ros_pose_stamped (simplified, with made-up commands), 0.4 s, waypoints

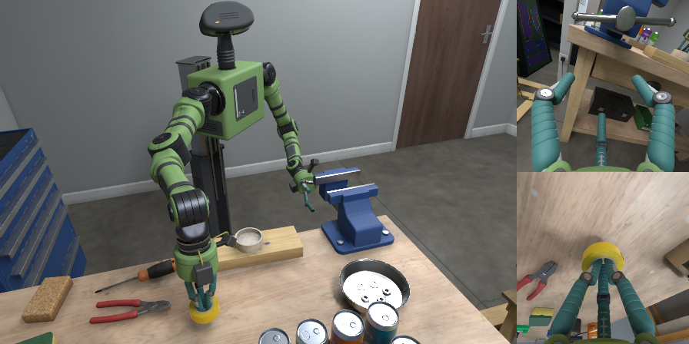R 447 -687 929, 10 -13 -99, 90 43 3, 13. L 449 -68 826, 71 -70 0, -47 -47 74, 90. Camera 817 -1022 1519, -47 73 -49, 86 52 -5
right_pose: {position: {x: 0.4469, y: -0.6867, z: 0.9290}, orientation: {x: 0.532, y: 0.843, z: -0.030, w: 0.075}}
right_gripper: {position: 0.0128}
left_pose: {position: {x: 0.4488, y: -0.0684, z: 0.8264}, orientation: {x: 0.707, y: 0.021, z: 0.487, w: 0.512}}
left_gripper: {position: 0.0904}

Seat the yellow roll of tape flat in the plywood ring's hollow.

right_pose: {position: {x: 0.4381, y: -0.6187, z: 0.9726}, orientation: {x: 0.532, y: 0.843, z: -0.030, w: 0.076}}
right_gripper: {position: 0.0135}
left_pose: {position: {x: 0.4489, y: -0.0681, z: 0.8262}, orientation: {x: 0.707, y: 0.022, z: 0.487, w: 0.512}}
